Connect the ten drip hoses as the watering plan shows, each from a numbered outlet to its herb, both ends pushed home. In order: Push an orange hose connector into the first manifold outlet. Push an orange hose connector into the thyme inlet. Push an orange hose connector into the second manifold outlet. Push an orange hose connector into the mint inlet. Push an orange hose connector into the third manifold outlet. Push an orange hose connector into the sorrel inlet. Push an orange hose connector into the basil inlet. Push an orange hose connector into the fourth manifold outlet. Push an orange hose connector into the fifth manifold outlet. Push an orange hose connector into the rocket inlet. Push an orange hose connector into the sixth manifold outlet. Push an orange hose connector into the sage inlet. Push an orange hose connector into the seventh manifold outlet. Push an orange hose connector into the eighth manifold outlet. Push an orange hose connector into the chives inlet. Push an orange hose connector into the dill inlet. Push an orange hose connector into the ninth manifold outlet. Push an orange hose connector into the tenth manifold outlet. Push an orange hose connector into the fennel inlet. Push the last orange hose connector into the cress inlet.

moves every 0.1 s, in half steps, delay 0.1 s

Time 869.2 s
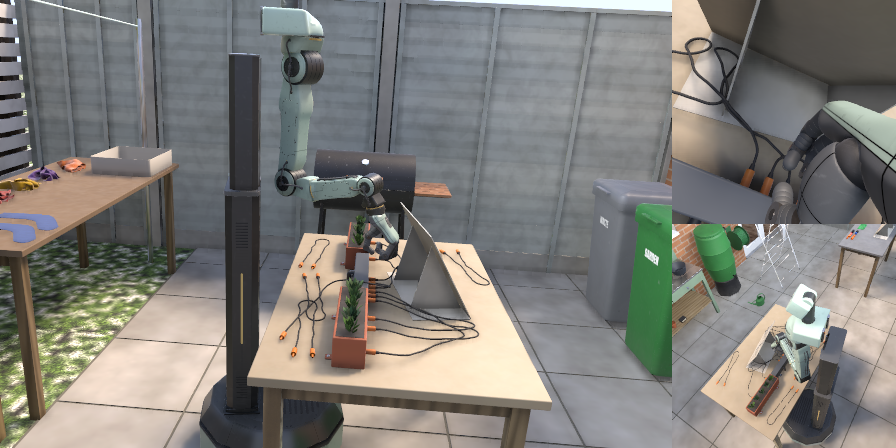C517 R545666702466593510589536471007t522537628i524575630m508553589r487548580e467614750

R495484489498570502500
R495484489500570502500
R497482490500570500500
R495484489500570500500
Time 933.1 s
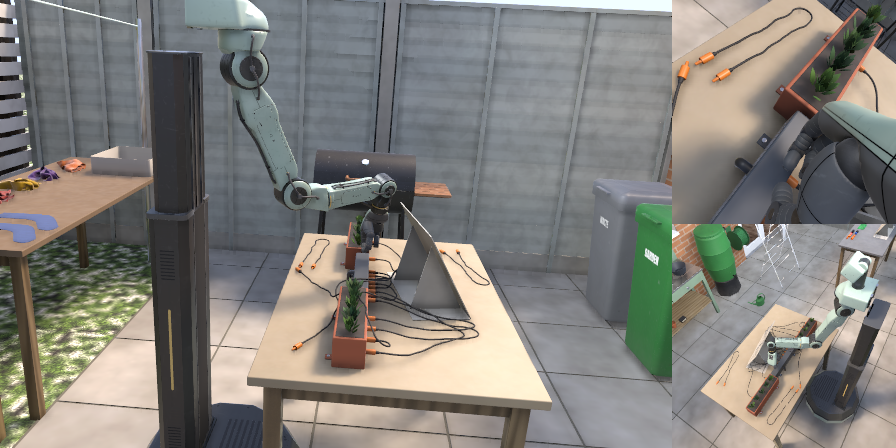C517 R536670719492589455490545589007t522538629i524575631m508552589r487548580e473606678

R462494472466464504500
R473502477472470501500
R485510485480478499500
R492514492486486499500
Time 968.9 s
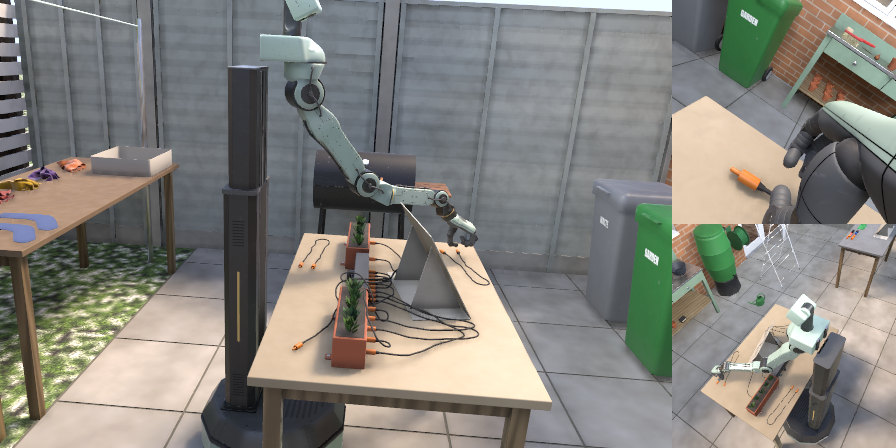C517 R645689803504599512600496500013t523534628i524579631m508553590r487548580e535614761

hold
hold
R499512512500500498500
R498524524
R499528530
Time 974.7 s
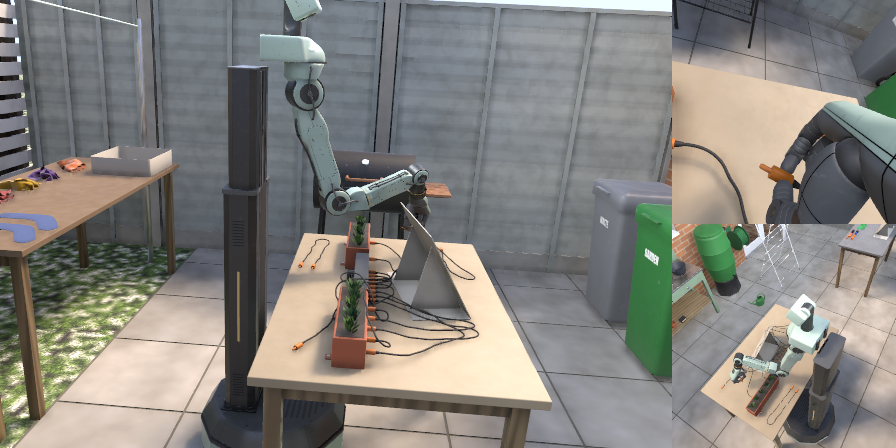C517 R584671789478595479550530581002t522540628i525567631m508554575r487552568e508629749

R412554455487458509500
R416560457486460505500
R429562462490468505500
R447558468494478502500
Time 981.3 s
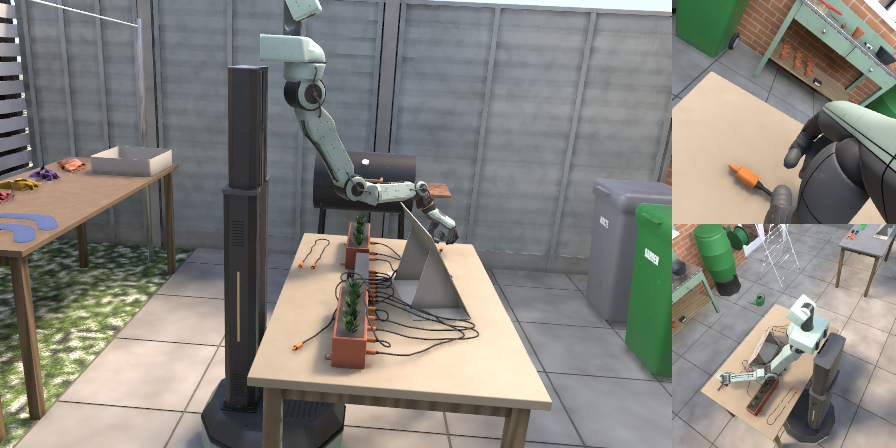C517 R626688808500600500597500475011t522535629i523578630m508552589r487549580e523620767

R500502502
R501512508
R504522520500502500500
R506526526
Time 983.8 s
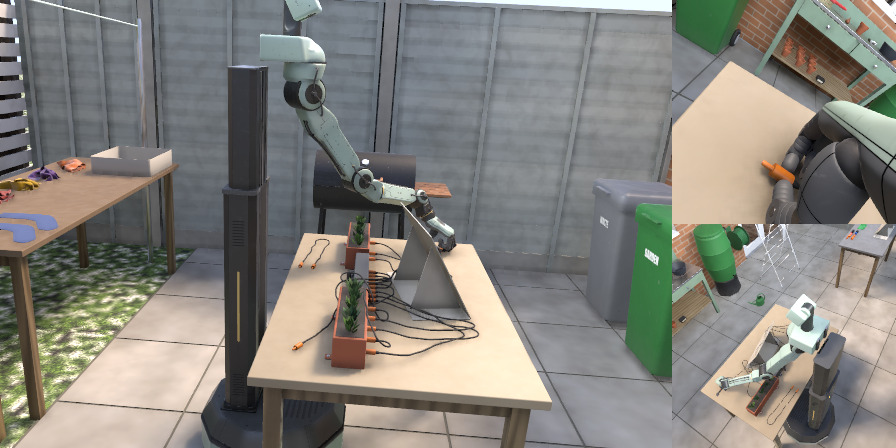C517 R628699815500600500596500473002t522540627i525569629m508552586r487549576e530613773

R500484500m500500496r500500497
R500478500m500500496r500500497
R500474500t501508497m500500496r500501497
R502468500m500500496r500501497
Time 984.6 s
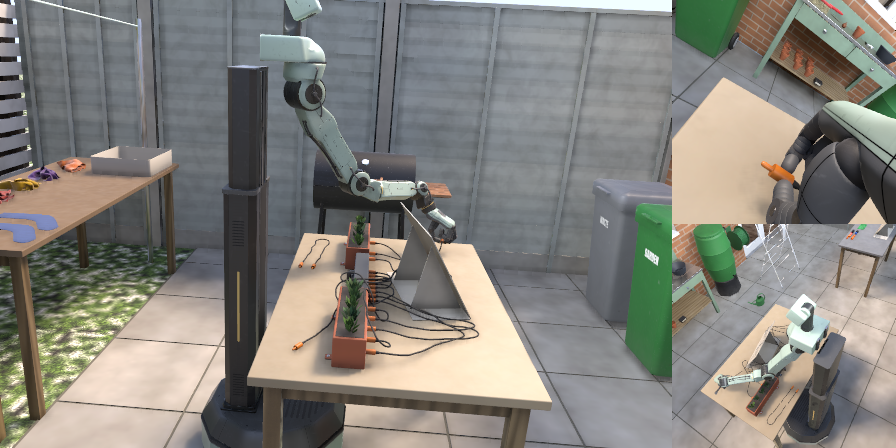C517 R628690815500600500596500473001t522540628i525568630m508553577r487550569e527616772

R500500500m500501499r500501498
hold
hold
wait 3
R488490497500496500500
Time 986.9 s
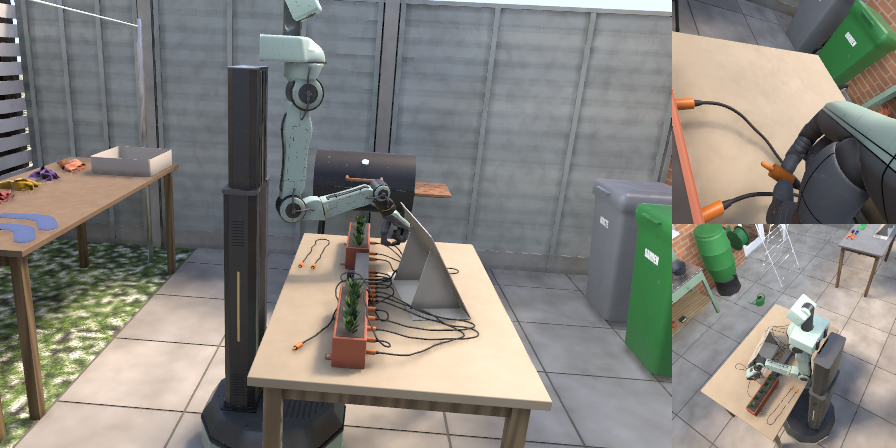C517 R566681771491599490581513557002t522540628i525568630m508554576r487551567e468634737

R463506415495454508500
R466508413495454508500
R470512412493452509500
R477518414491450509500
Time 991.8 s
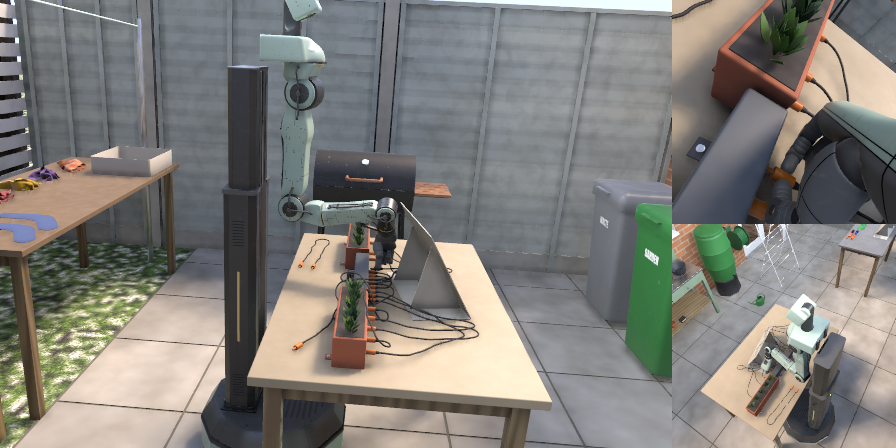C517 R552692733495596473520527594002t523540629i525568630m508554576r487551567e471635741

R498498500501478508500
R494500501501484506500
R492500501
R490500501
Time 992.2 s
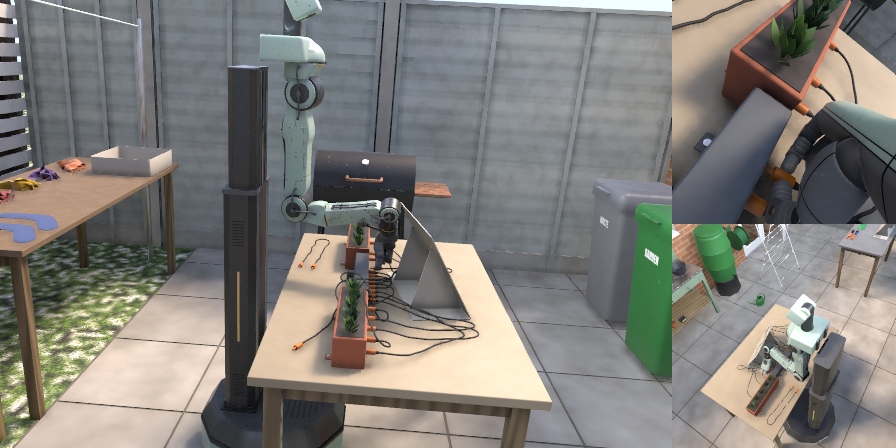C517 R552692733494596473509527596002t523540629i525568630m508554576r487551567e474635740

R490500501
R492502501
hold
hold
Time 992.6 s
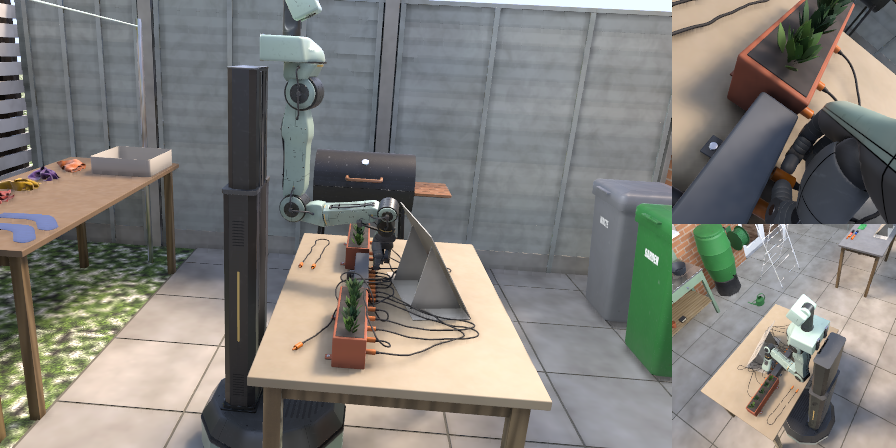C517 R550692734494596473509527596002t523540629i525568630m508554576r487551567e473635740

R498502498
hold
hold
R494502501500504498500t502510495i502490495r500500501
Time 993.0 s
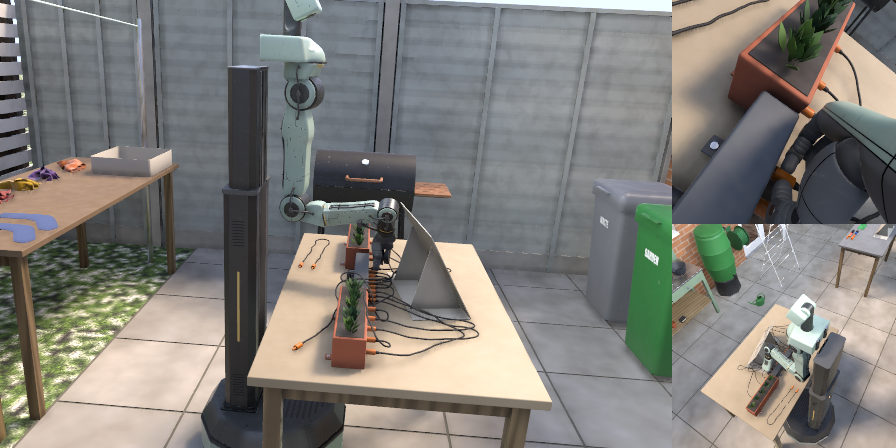C517 R550692733494596473509527596002t523540629i525568630m508554576r487551567e473635740

R492502501500506498500t503518490i504484490m500500501
R488502499500508498500t503522487i504480486
R486502499500510498500i505480486
R484502499500510498500t504522489i505478486
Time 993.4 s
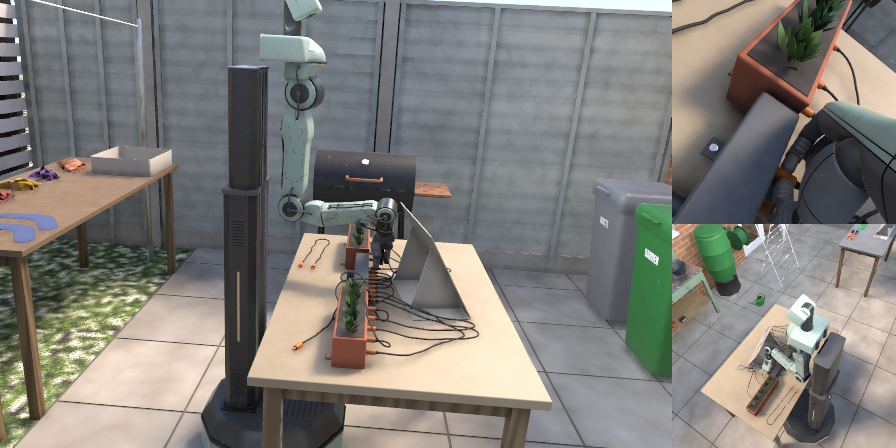C517 R549692733494596473513527595000t522542627i524568630m508554576r487551568e471634741

R484500499500508496500m500500499
R482502500500508498500
R480504500500508498500
R478502500
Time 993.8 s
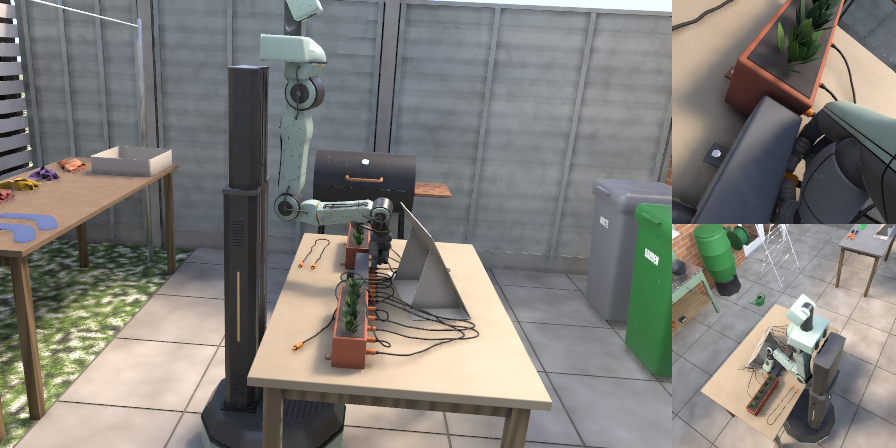C517 R548692733495596473520527594000t520543627i524569631m508554576r487551568e467634742

R474502500
R474504500
R478504500
R478504500500500502500
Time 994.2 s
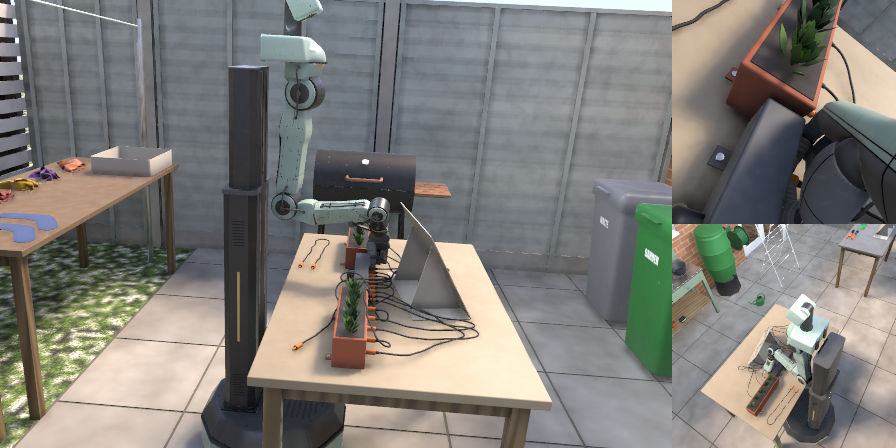C517 R546692733495596473523527594000t519543627i524569631m508554576r487551568e465634743

hold
hold
R494502501t503511495i502487494
R508502501t501500500i500499500
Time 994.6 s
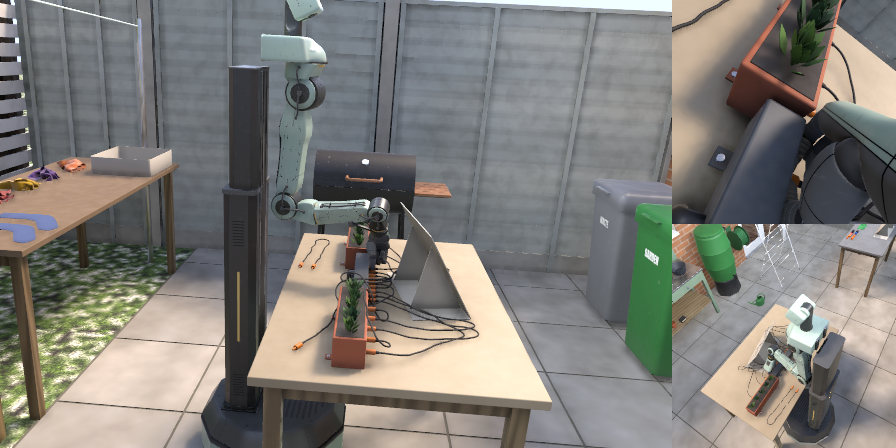C517 R546692733495596473523527593000t519544627i524569631m508554576r487551568e464634743

R508502501t500499500i500501500
R508502499
R508500499t500500499
R506496501i500501500
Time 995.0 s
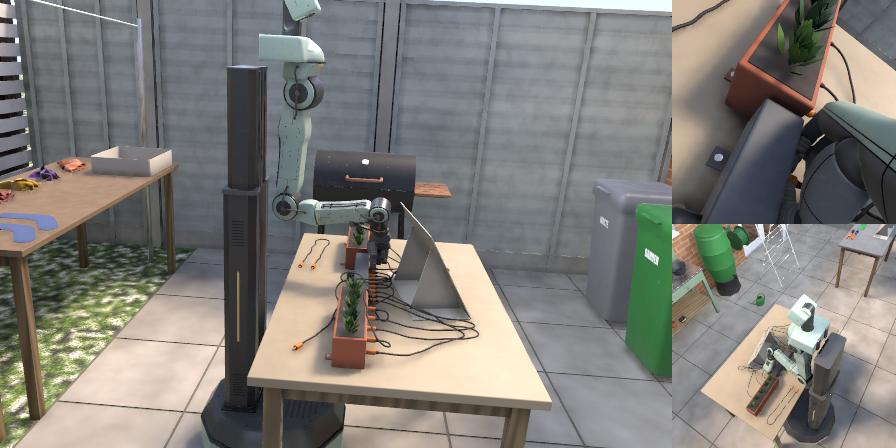C517 R547692733494596473522527594002t519541628i524570631m508554576r487551568e466634742

R502486504t499496500i499505500m500500501
R503476506t501496500i499506499m500499506r500498505
R505462510t502496501i499504499m500498509r500497508
R509448515t503500501m500498509r500497508
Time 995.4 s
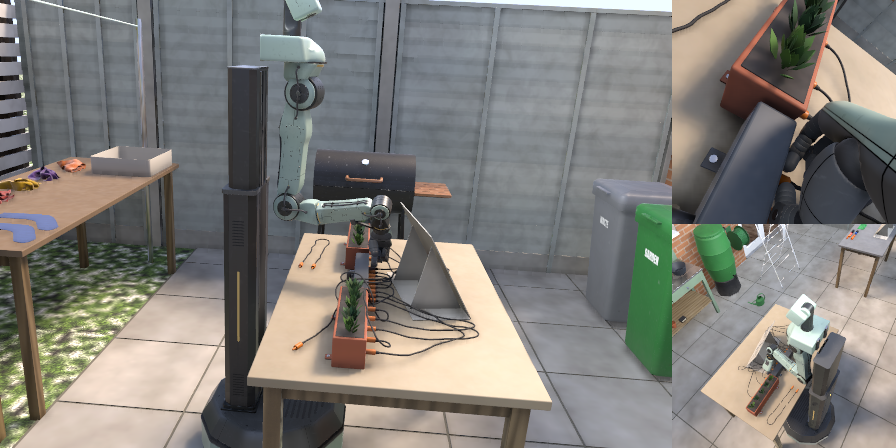C517 R548689734494596473522527594007t519538628i524574631m508554577r487551569e467634742

R507440530502502498500m500500507r500499506
R504438544504506498500m500500505r500500504
R504440570504506496500
R510442592504506496500i500499500m500500502
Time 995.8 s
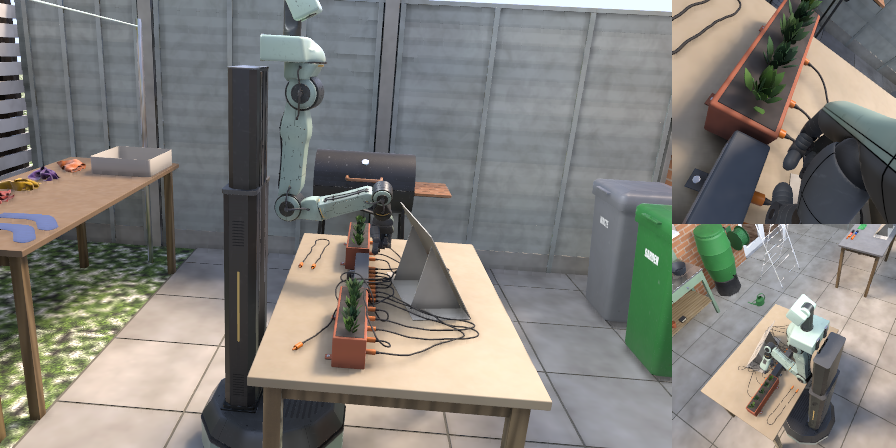C517 R550676741495597474525526593007t522538629i524576630m508552588r487548578e468634741

R517448603504506496500r500500501
R527454604506506496500
R537460605506506496500
R543462603506506498500
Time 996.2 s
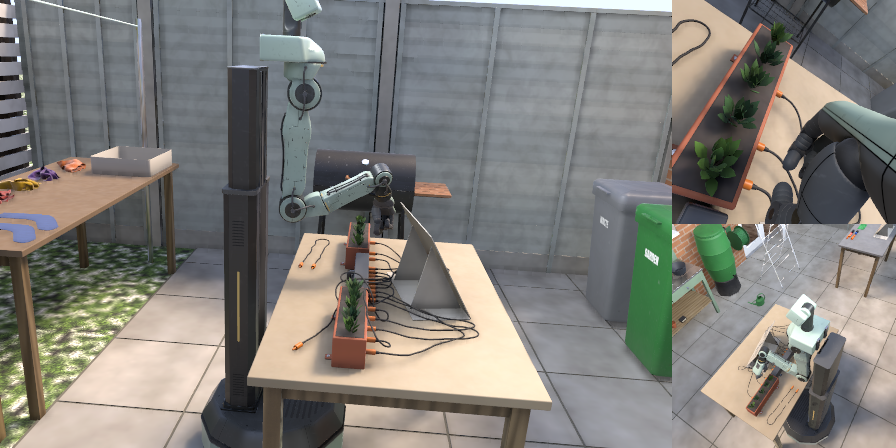C517 R553665762498597476530524592007t522538629i524575630m508552589r487548579e472635738

R551462600508506497500
R560466597508506497500
R570468590508508497500
R579470584508508497500
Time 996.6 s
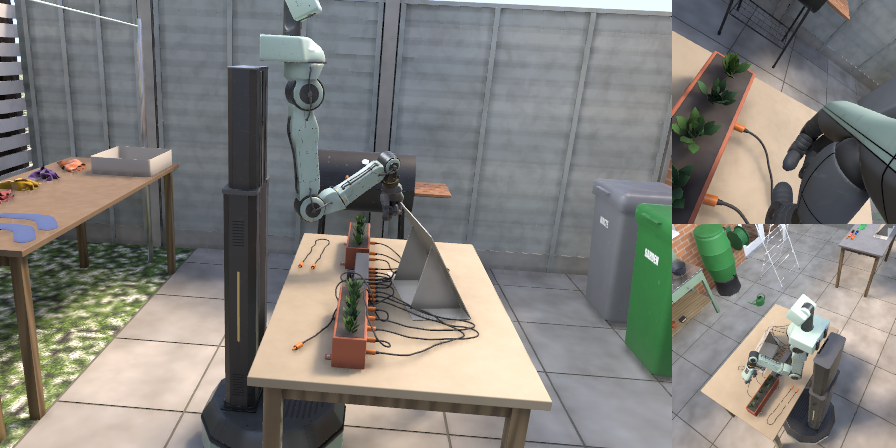C517 R564656785499598479535520592007t522538629i524575630m508552589r487548580e488634742

R589472575508508499500
R594476568510510499500
R600480562510510499500
R601484556508510497500
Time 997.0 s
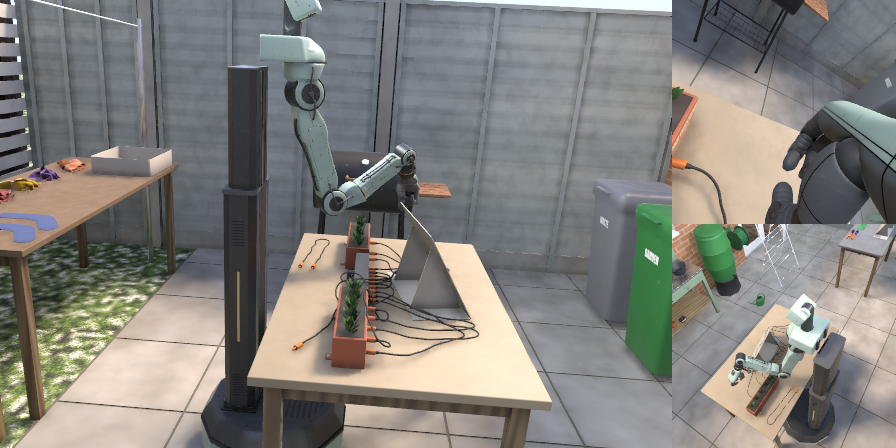C517 R583650802498599484541516590007t522538629i524575630m508552589r487548580e507629752

R590486549508508497500
R572490542506506498500
R549492534504504498500
R530494526
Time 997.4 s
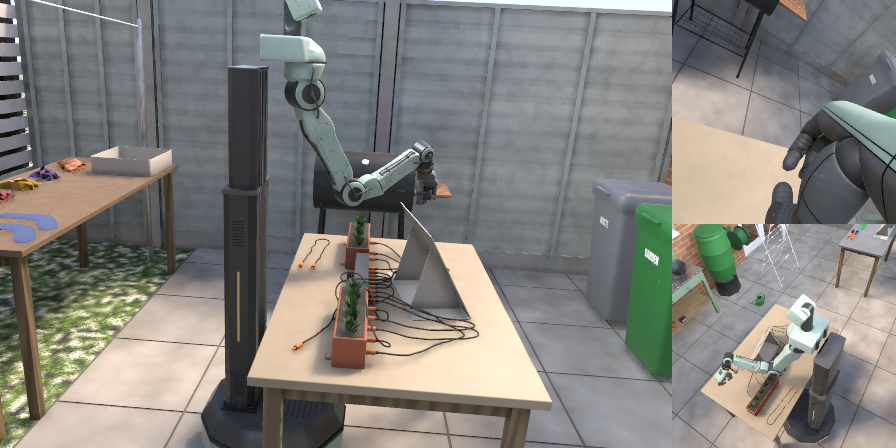C517 R602647813497599488546512588007t522538629i524575630m508552589r487548580e523622759

R515496511502502496500
R506498501
hold
hold
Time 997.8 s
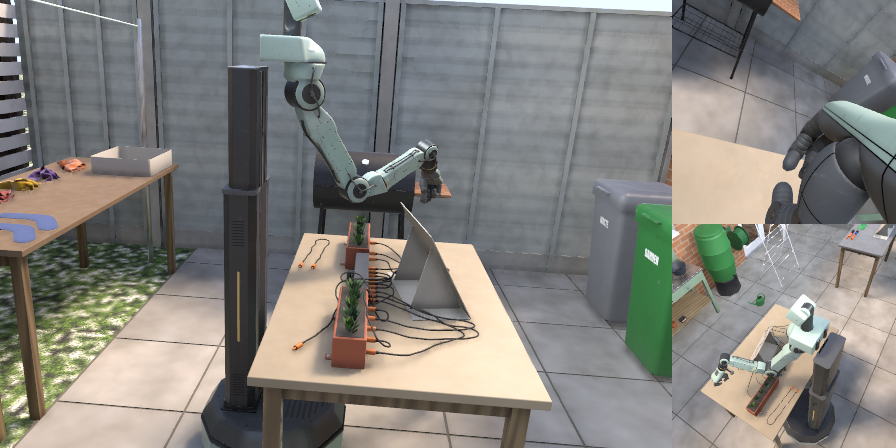C517 R606646817498599489547511588007t522538629i524575630m508552589r487548580e526620761

hold
R500492500e500490500
R500476500e502476500
R500460500e502464500
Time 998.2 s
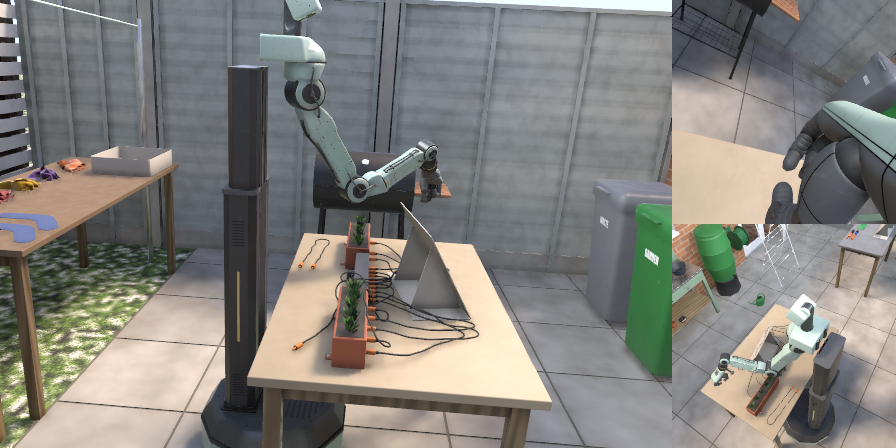C517 R606646817498599489547510588007t522538629i524575630m508552589r487548580e526619761

R500450500e504458502
R500452500e504458502
R500458500e502460500
R500462500e500460500
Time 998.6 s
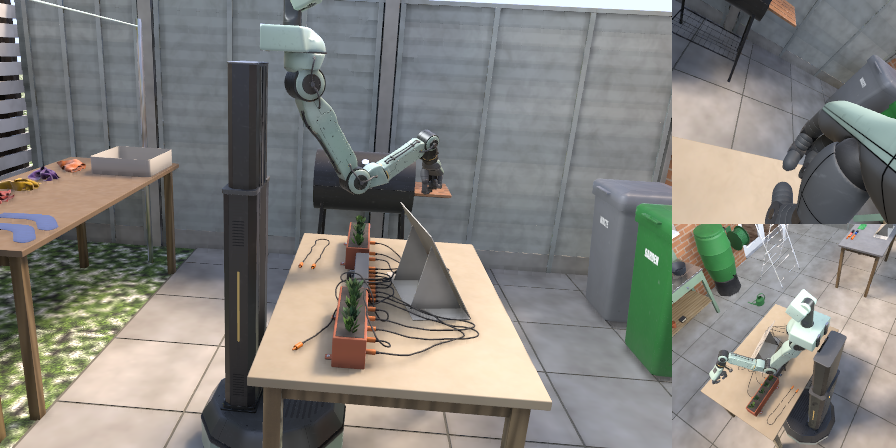C517 R606636817498599489547510588007t522538629i524575630m508552589r487548580e526611761

R500462500e500460500
R500466498e500460498
R500476498e496464498
R500490500
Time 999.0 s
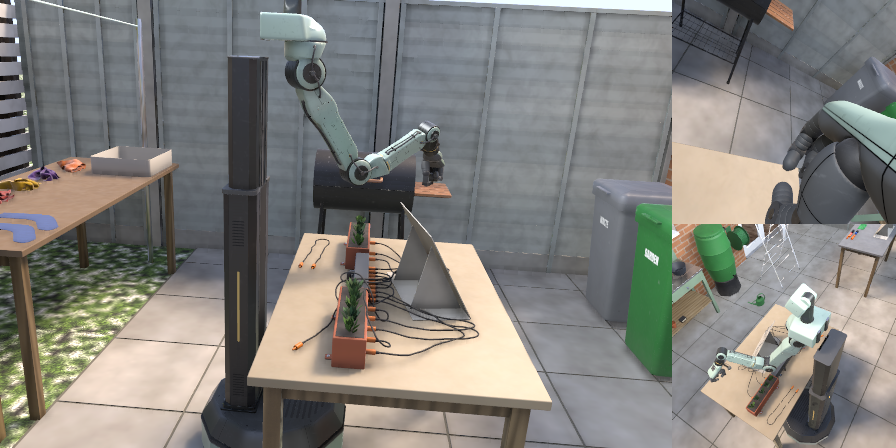C517 R606627817498599489547510588007t522538629i524575630m508552589r487548580e526602761

hold
hold
hold
hold
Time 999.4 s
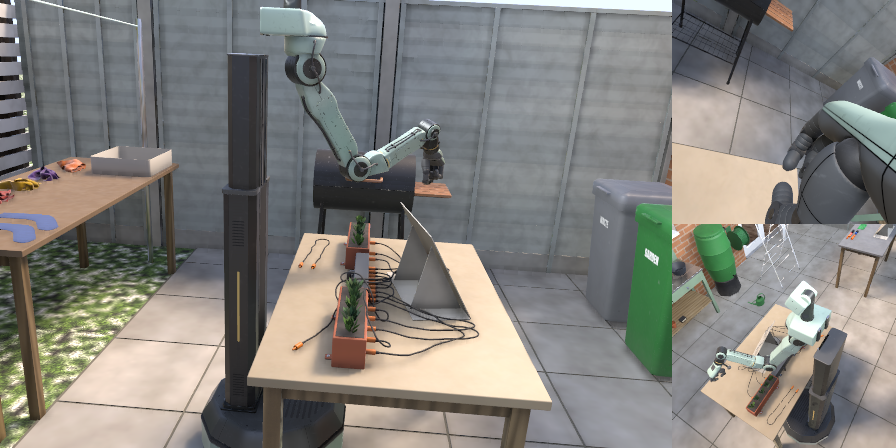C517 R606626817498599489547510588007t522538629i524575630m508552589r487548580e526599761

B499500500
B493500502
B482500505
R494498500500500500500 B471500508
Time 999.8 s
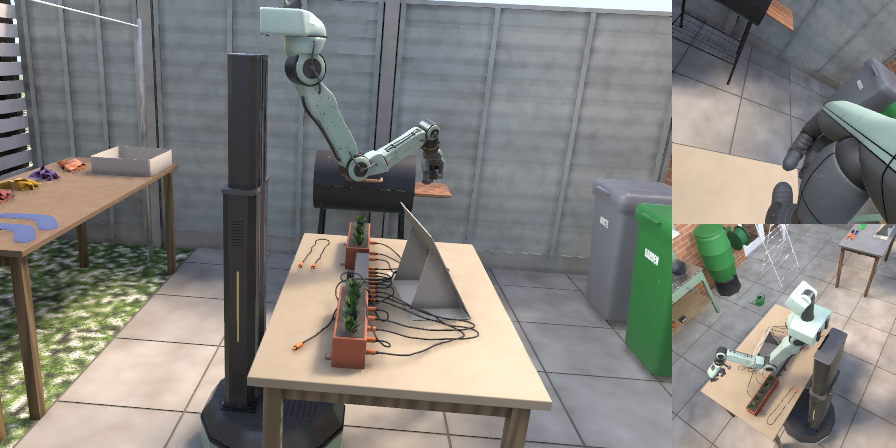C517 R606626817498599489547510588007t522538629i524575630m508552589r487548580e525599761

B462500511
B454499514
B448499516
B444499515
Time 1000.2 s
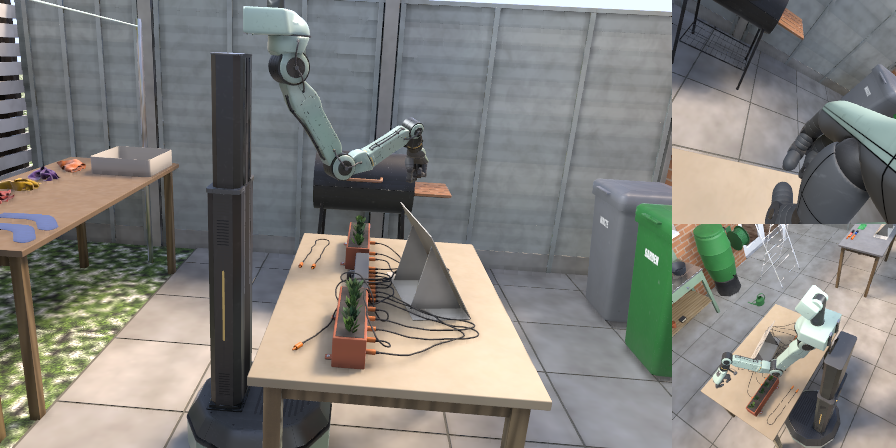C517 R586626823498599489544510589007t522538629i524575630m508552589r487548580e508599765

B444499514
B444499515
B447499514
B453499513
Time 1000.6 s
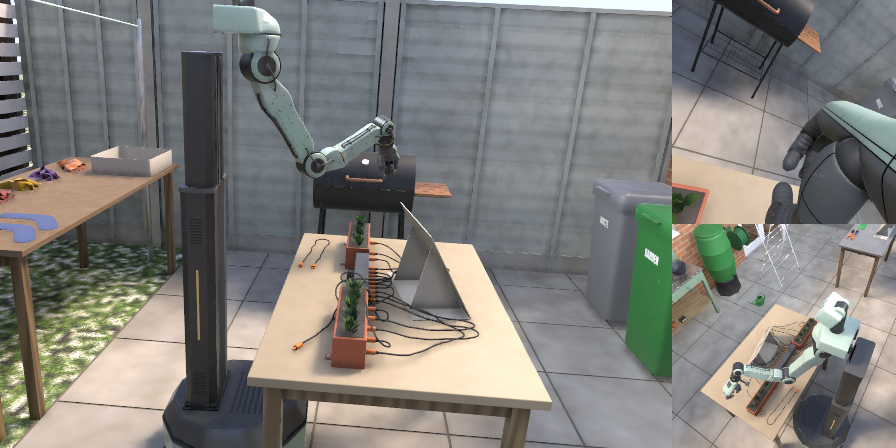C517 R557626831499599489540510591007t522538629i524575630m508552589r487548580e482599769

R504500500 B461500510
B470500507
B480500506
B490500504
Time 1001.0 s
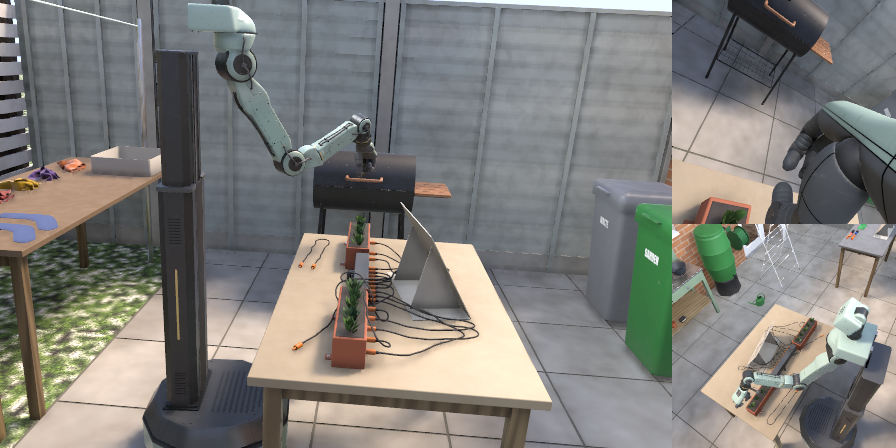C517 R536626835500599489537510592007t522538629i524575630m508552589r487548580e463599771

hold
hold
hold
hold
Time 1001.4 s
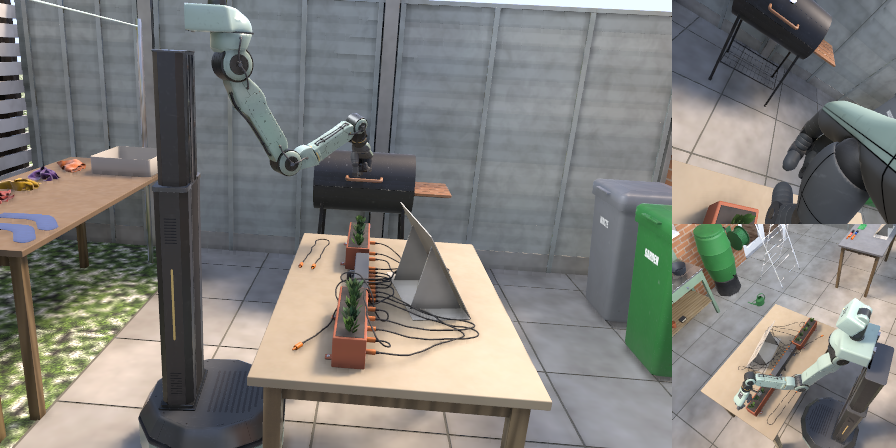C517 R534626836499599489536510593007t522538629i524575630m508552589r487548580e460599771

hold
B501500498
B504500492
B509500483
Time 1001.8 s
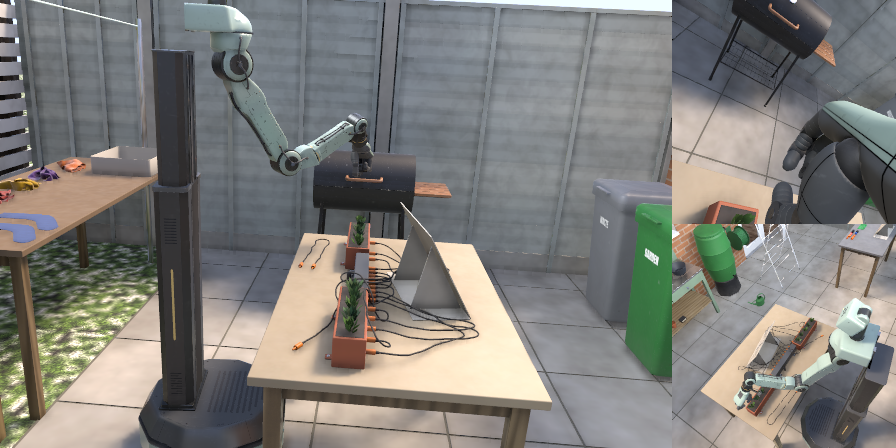C517 R534626836499599489536510593007t522538629i524575630m508552589r487548580e461599771

B515500473
R506502496 B520499464
B524499455
B527499450
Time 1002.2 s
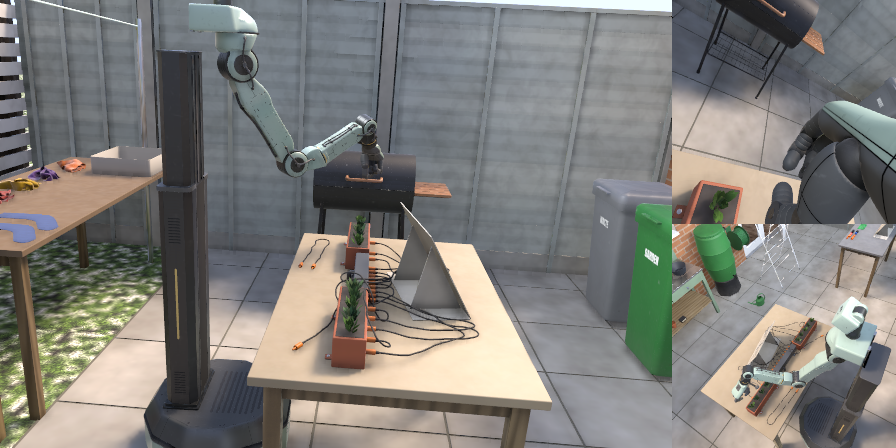C517 R547626825499599489544510589007t522538629i524575630m508552589r487548580e469599765

B530498444
B532498440
B533498439
R502500498 B533498439
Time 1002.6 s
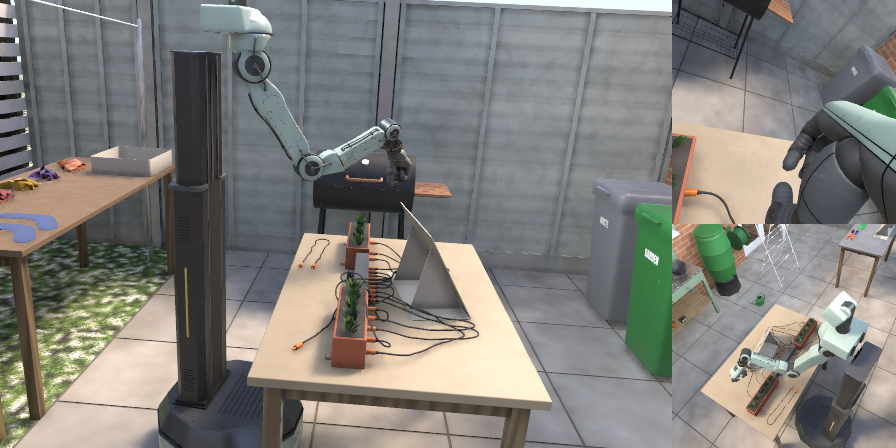C517 R572626797497599490558510581007t522538629i524575630m508552589r487548580e485599752

B533498439
B532498442
B529498447
B525499453
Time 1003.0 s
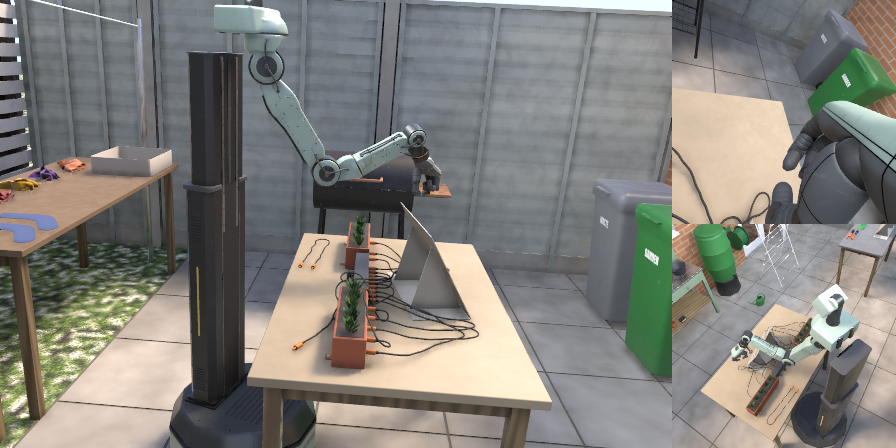C517 R594626761495599491572510568007t522538629i524575630m508552589r487548580e500599734

R496498502 B521499461
B517499468
B512499478
B507499488
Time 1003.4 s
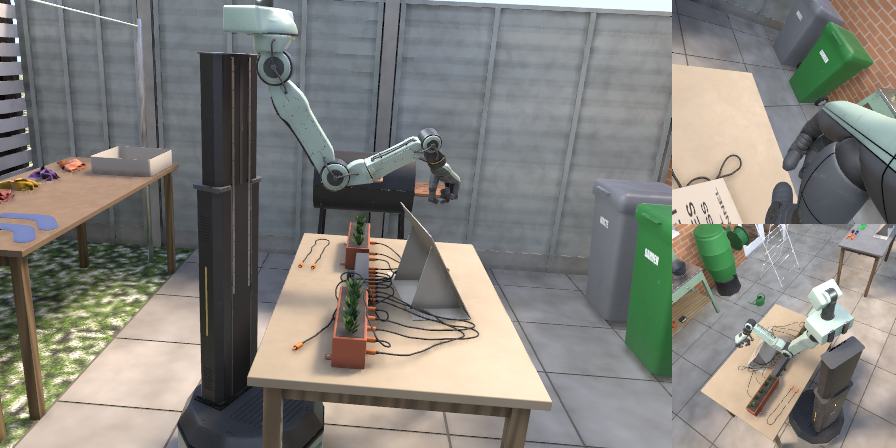C517 R604626736493599492580510559007t522538629i524575630m508552589r487548580e507599721

R499498505
hold
hold
hold
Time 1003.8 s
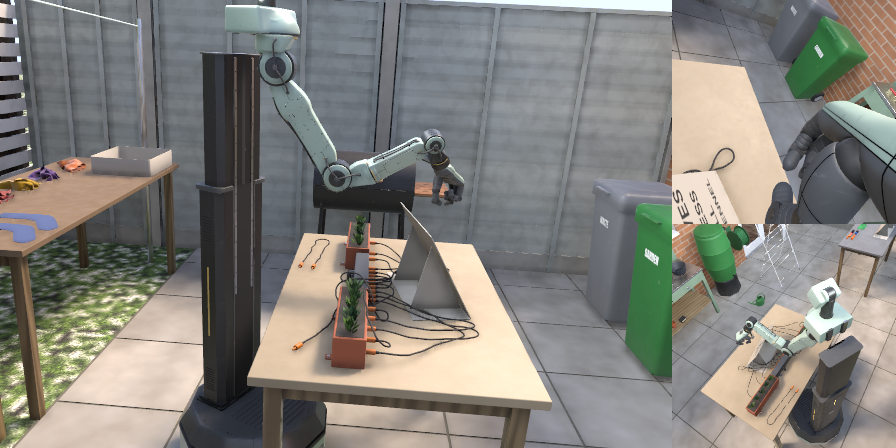C517 R606626732493599492581510557007t522538629i524575630m508552589r487548580e509599718

R501502497
hold
hold
hold
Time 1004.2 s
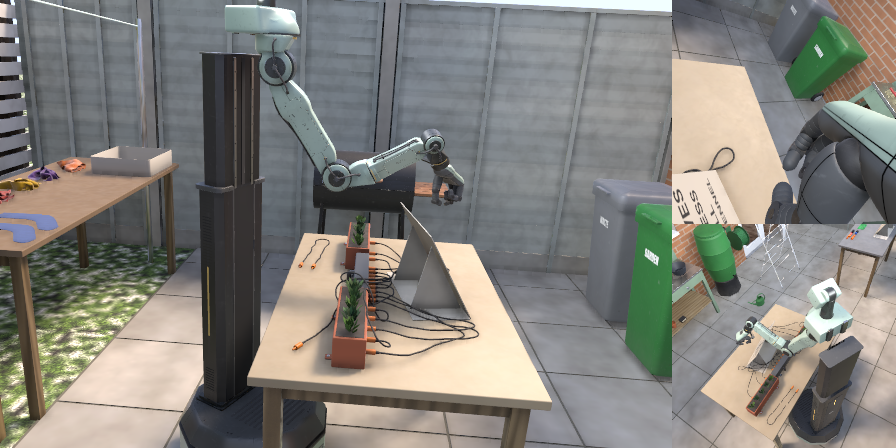C517 R606626732493599492581510557007t522538629i524575630m508552589r487548580e508599718

R490480506500498500500t501498500i500502500 B500500500
R477462512500494500500t500497500i499503500
R455458526500490500500t500497500
R432466539498484501500i500502500
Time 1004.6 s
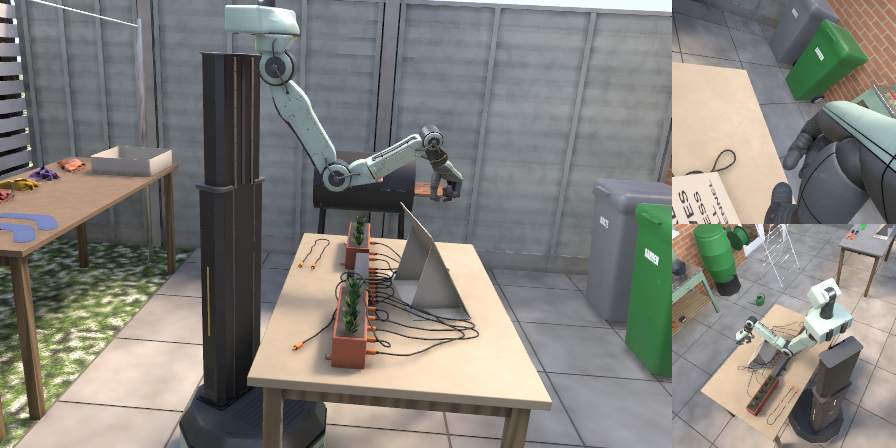C517 R603622733494599491580510559009t522537629i523577630m508552589r487548580e508600719

R410482548498478501500
R396498552498472501500
R391512553498466501500
R392524550499464503500
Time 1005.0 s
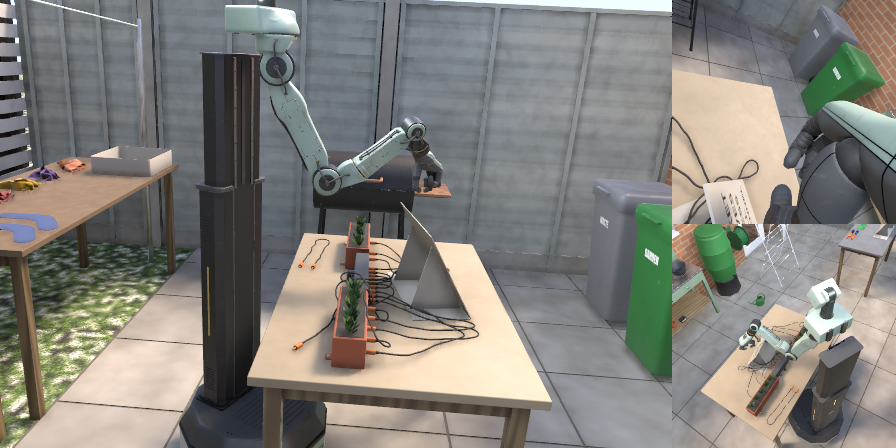C517 R585617743497599489570510571011t522535629i523578630m508552590r487548580e498605722

R393534544499462503500
R394540542499458503500
R394548537501454502500
R394554534501452502500
